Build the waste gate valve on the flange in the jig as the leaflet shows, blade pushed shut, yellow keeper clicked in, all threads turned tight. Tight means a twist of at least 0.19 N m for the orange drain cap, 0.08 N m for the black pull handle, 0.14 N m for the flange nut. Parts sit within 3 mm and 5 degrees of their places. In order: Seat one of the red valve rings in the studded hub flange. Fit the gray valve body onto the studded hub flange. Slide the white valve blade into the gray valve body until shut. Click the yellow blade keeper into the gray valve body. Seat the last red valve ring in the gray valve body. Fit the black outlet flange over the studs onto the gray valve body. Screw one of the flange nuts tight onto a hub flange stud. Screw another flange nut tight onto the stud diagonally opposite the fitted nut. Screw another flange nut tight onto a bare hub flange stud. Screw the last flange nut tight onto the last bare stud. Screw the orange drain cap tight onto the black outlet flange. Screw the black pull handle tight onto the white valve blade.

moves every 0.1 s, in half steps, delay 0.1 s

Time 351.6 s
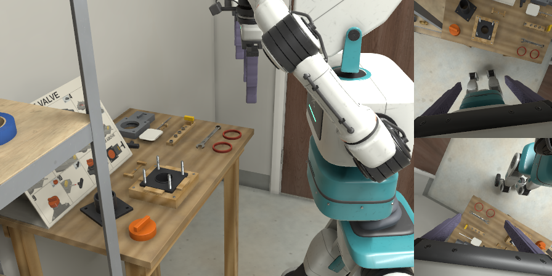C527 R524623633500600500498500400128e592579654 L526620543500600500502500600128e537567470

hold
L496510495
L491524486500500500460
L483544465500500500460
L479566442500500500460
L485566416500500500460e492526414
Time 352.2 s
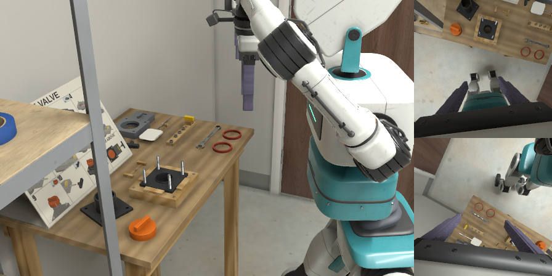C527 R524623633500600500498500400128e592579654 L522630536500600500502500600071e534571462

L500550396500500500460e509524394
L513536385500500500460e522528387
L518530382498500499469e532534387
L518526379498500499500e540540390
L518526379e548548391
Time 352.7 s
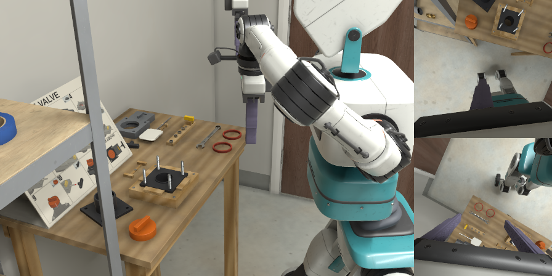C527 R524623633500600500498500400128e592579654 L525641505500600501502499600000e541580431

L520526383e554556401
L519524387e559562411
L514518408e553554432
L508512436
L503506465
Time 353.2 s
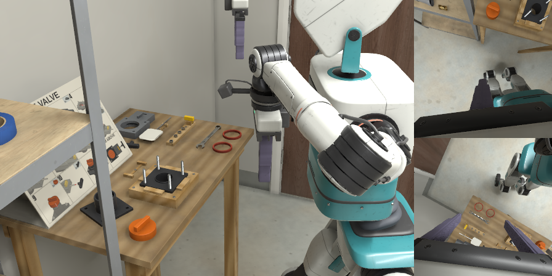C527 R524623633500600500498500400128e592579654 L530647478500600501502499600000e555596409

L502502487
hold
L500498500
hold
hold
hold
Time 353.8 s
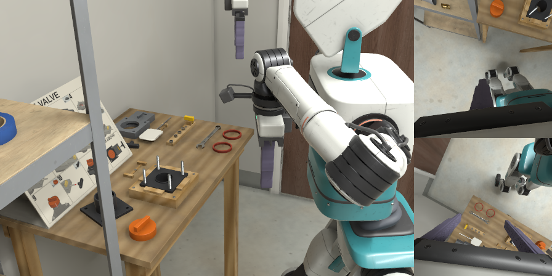C527 R524623633500600500498500400128e592579654 L530647476500600500502500600000e556596408

hold
R499502494497502500500
R500506490493504500500
R499508484488506499500
R498508479486508499500e505504504
R499510474483510500500e506504505
R501510468478512499500e507510508
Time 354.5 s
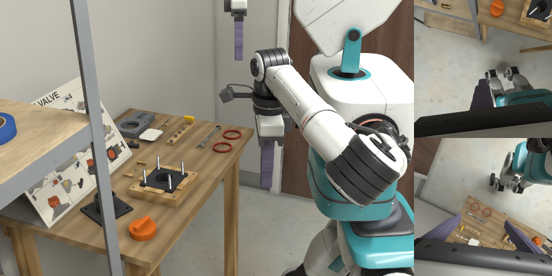C527 R524625629500600491492491401128e593580655 L530647476500600500502500600000e556596408

R499508462474516498500e506514509
R498506456471518496500e506514509
R497504453466520495500e504516511
R495500449465522494500e506518512
R495494444462526491500e506518512
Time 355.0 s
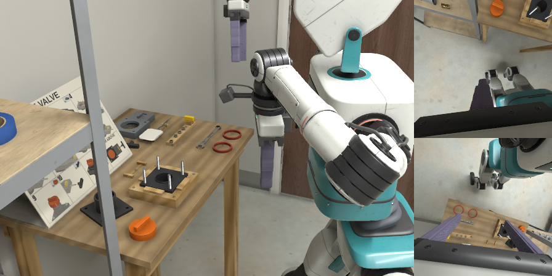C527 R523626617500593464475465410128e594584658 L530647476500600500502500600000e556596408

R494488441457528488500e506520512
R491482441453530483500e505524514
R490472440451532479500e503524512
R487464440449532475500e503524512
R486456445447534468500e500524513
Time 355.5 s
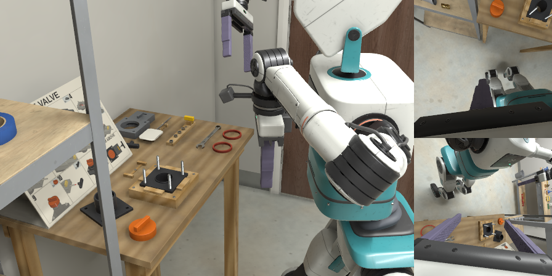C527 R521621601497570428445439443128e596590661 L530647476500600500502500600000e556596408

R484450451444534458500e500522513
R479444457443534450500
R477440463443532443500
R474440471442528434500
R471442478442524424500
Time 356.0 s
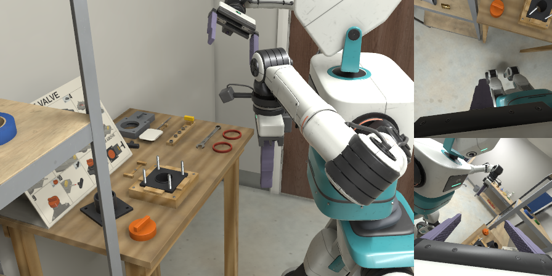C527 R516606588492526404409459497128e595596664 L530647476500600500502500600000e556596408

R470446487442520417500
R468450493443514413500e497502500
R464458498444508411500
R459468505445504407500
R457474511445500404500
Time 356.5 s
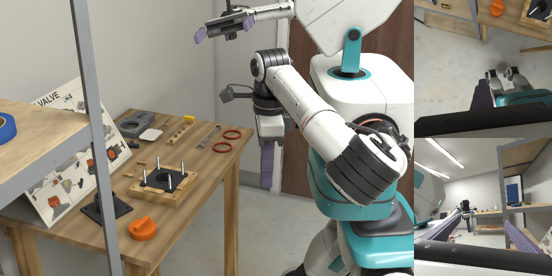C527 R506593586480483403411544510128e593597664 L530647476500600500502500600000e556596408

R454482515442496404500e491494498
R448492519440492403500e487494498
R442506521437490401500e487494498
R438518526434490401500e490494497
R434532531432490400500e490494497
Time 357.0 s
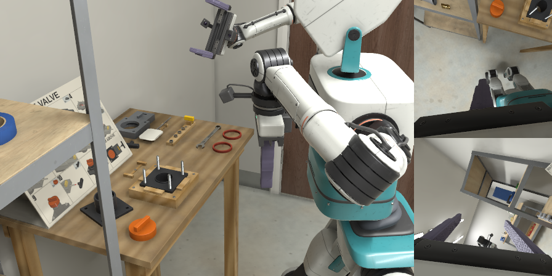C527 R492591591457460419485592463128e590595664 L530647476500600500502500600000e556596408

R429550535429492397500e490496497
R427576538424496394500e490500500
R426610539424504388500e495508504
R439632535439510397500e503520510
R460632523471514421500e508536513
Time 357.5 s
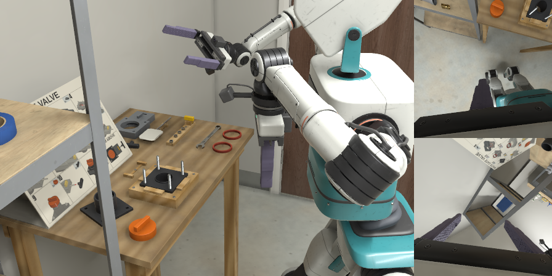C527 R472612601421474444552521417128e588598665 L530647476500600500502500600000e556596408

R479612512504512451500e515542516
R492592504529504472500e515550516
R496578499545498483500e512558517
R497570498556494495500e504568515
R498564493563488499500e497574510
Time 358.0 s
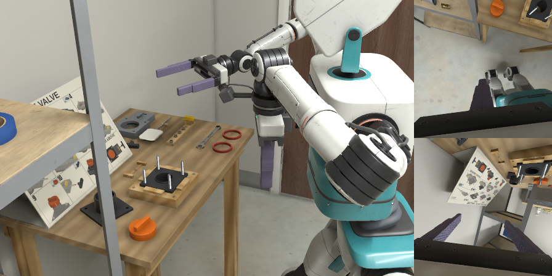C527 R468640602415512449552517417128e591614669 L530647476500600500502500600000e556596408

R497560490565484503500e484572508
R498556486566478505500
R495552486568476506500
R498546486567474507500e461562496
R499542484565470506500e452544491
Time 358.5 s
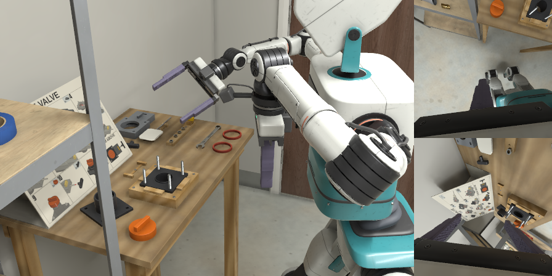C527 R467655599423540450563563454128e583633670 L530647476500600500502500600000e556596408

R503536482565466503500
R509532484565462503500
R514530488563460502500e448520486
R520524493558460499500e448500486
R527518500554462495500e456490489
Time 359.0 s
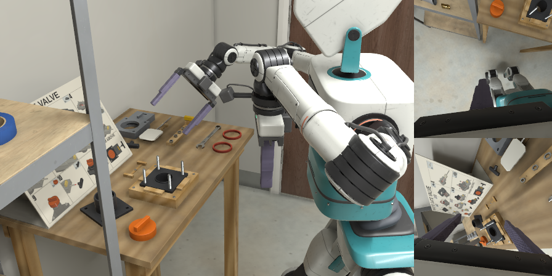C527 R469664595437566458564574522128e568640666 L530647476500600500502500600000e556596408

R532514507546464492500e466482492
R537512510540464490500e476478495
R541510515536466489500e482476497
R543508519531470488500e488472499
R543504522528472486500e493472500
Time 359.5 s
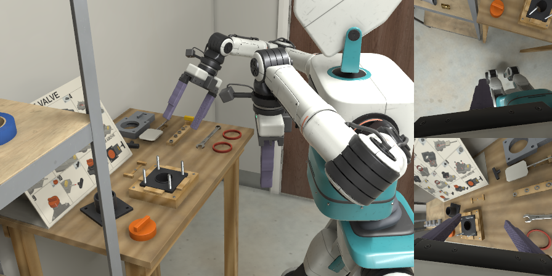C527 R479668597456585471552551569128e562634665 L530647476500600500502500600000e556597408

R544502525525472486500e496472499
R544502525524472485500e497472500
R542498527521474486500e497476500
R541494525518474486500e500476500 Le502500501
R540494527518476486500e501478498
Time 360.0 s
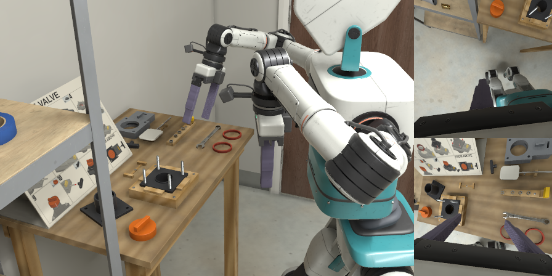C527 R491668604474595482536527589128e561626665 L530647476500600500502500600000e556596408

R536492525517478488500e498480499
R535492523514480488500e501480498
R533492522512480487500e504478501
R532490521511482488500e503482500
R528488519510484490500e504484501
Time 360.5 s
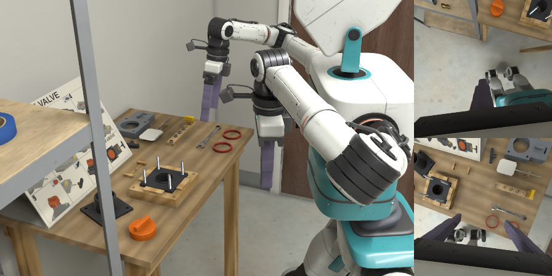C527 R501665611488599492518510598128e562621665 L530647476500600500502500600000e556596408

R527492518507486490500
R522492517507488490500
R519492514506490492500e503488500
R517492510505492494500
R514494511504492495500
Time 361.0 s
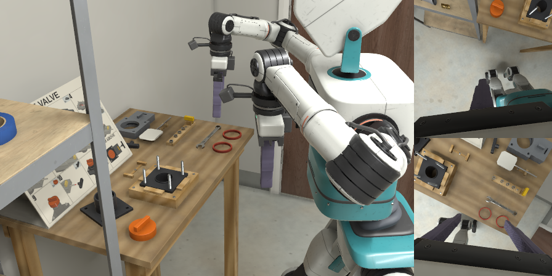C527 R508663616496600498507502600128e563618665 L530647476500600500502500600000e556596408

R511496508502494494500
R508496506501496496500
R504498501501498498500
hold
R500500500
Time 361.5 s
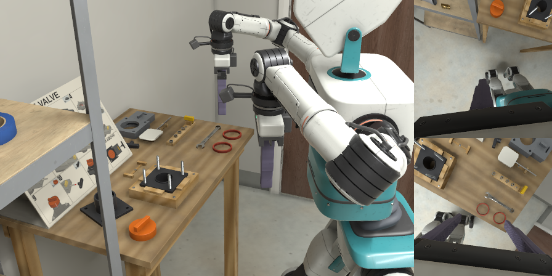C527 R510662617500600500503500600128e563618665 L530647476500600500502500600000e556596408

hold
hold
R500516500500500500460
R500536500500500500460
R500564500500500500460
R500586500e515514506
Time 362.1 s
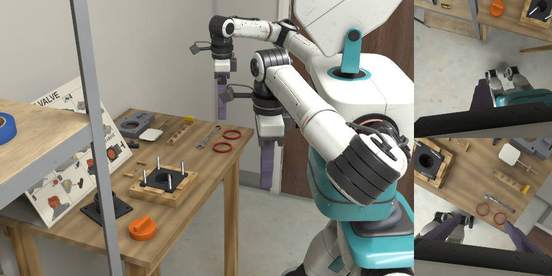C527 R510670617500600500503500600106e565620666 L530647476500600500502500600000e556596408

R502596501500498500460e515516506
R500592503500498500460
R500570500500500500460
R500544500500500500467
R500520500
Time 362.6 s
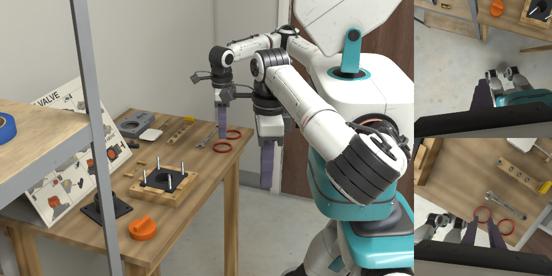C527 R510691617501600500502500600015e566625667 L530647476500600500502500600000e556596408

R500506500
R500500500
hold
hold
R498512499
R497526498499502502500
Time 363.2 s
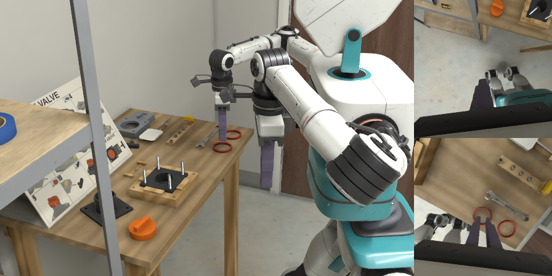C527 R510693617501600500502500600015e566625667 L530647476500600500502500600000e556596408

R498536496
R498538499
R500530500
R500520500
R500510500
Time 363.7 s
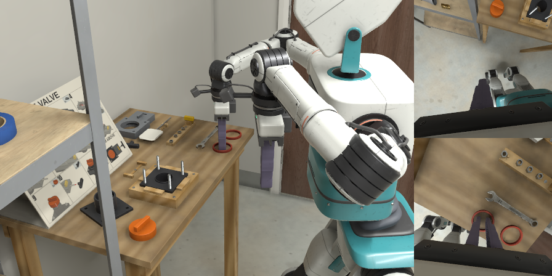C527 R510701617500600500503500600015e566627667 L530647476500600500502500600000e556596408

hold
hold
R500500500
R500496500500500500518
R500494500
hold
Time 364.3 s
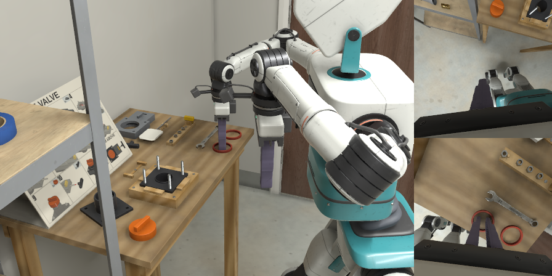C527 R510700617500600500503500600029e566627667 L530647476500600500502500600000e556596408

hold
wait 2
R500482500
R500462500
R500444500
R500430500
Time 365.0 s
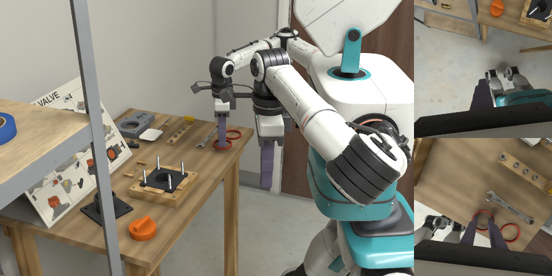C527 R510694617500600500503500600030e566625667 L530647476500600500502500600000e556596408

R500422500
R500424500
R500440500
R500456500e494480495
R500478500e495484496
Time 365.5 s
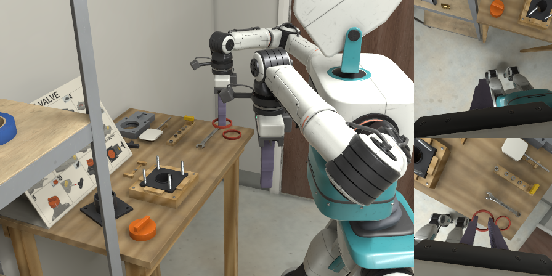C527 R510676617500600500503500600030e565621666 L530647476500600500502500600000e556596408

R500494500e500494500
R500502500e500500500
Re500502500
hold
B501500501
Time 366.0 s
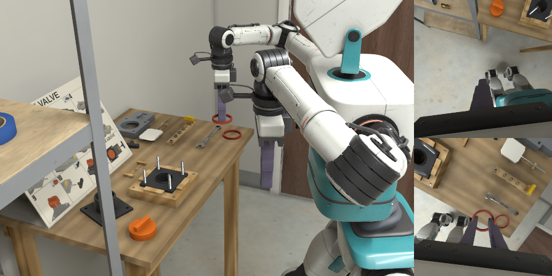C527 R510674617500600500503500600030e565620666 L530647476500600500502500600000e556596408

B505500510
B513500527
R497500498 B522501544
L497502498 B528502556
B530502560
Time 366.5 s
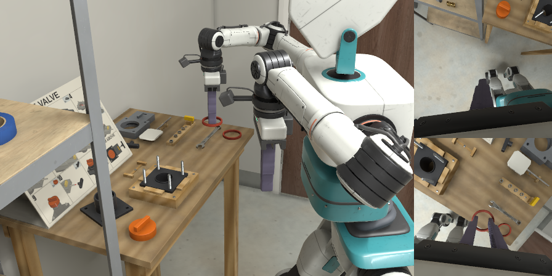C527 R495674607500600500493500600030e540620660 L529647470500600500492500600000e563596403

R501500498500498500500 L501500498 B528501556
B523501545
R502500501500500500500 B515500529
B505500512
R502500504 L500498503
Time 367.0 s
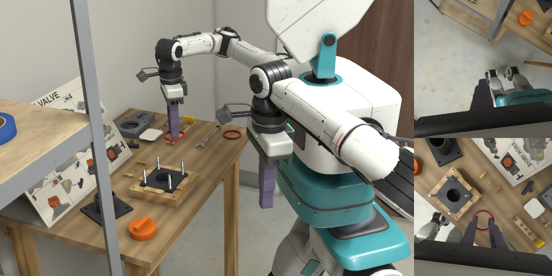C527 R471674587500600500475500597030e511620649 L528647457500600500476500597000e572597398

hold
R500500500
hold
hold
R500500497
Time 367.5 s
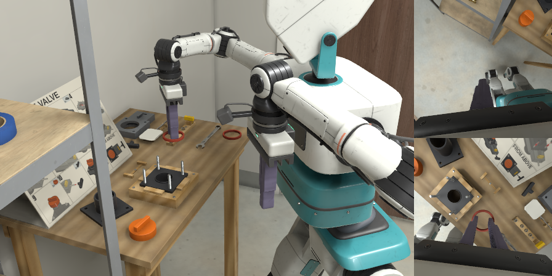C527 R472674588500600500476500597030e512620650 L528647458500600500476500597000e572596399

R496498482500496500500
R494498461500490500500
R488496429500484500500
R483496402500478500500
R482502390500474500500
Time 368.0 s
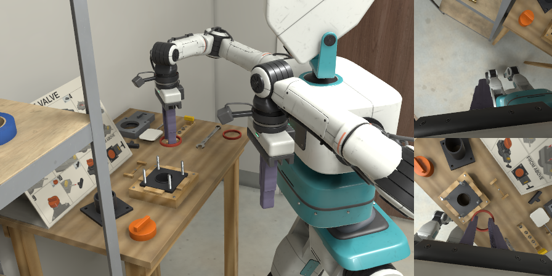C527 R469673573500600500464500593030e501618640 L528647458500600500476500597000e572596399

R483508395499476502500e437482421
R488520429499484502500
R495524464499492502500
R497518488497496500500
hold
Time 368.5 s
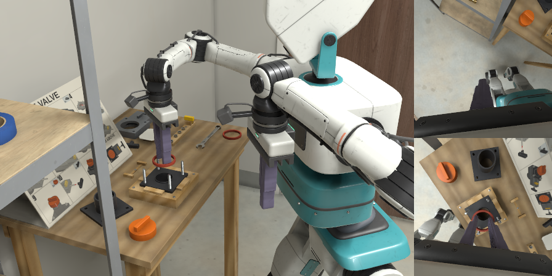C527 R467678556500600500452500588030e491617627 L528647458500600500476500597000e572596399

hold
hold
hold
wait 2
R498514499
R498530499
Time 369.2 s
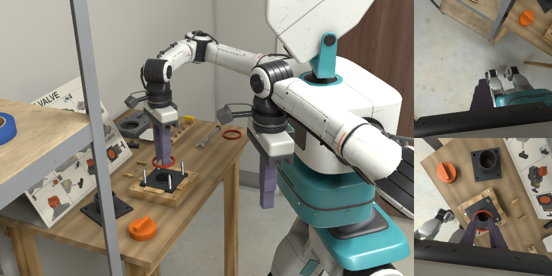C527 R467678556500600500452500588030e491617628 L528647458500600500476500597000e572596399

R497546500
R494554501
R498544499
R500528500
R500512500
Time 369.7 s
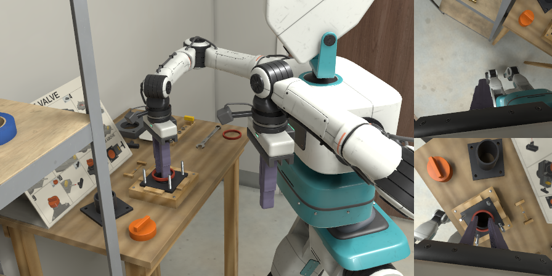C527 R466689556500600500452500588030e491622628 L528647458500600500476500597000e572596399

hold
hold
R500502500501500498490
R500502500501500498490
R500502500500500500490
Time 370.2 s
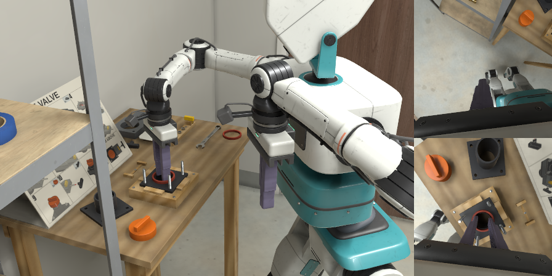C527 R466690556500600500452500588030e490622627 L528647458500600500476500597000e572596399

hold
R500502500500500500490
hold
hold
hold
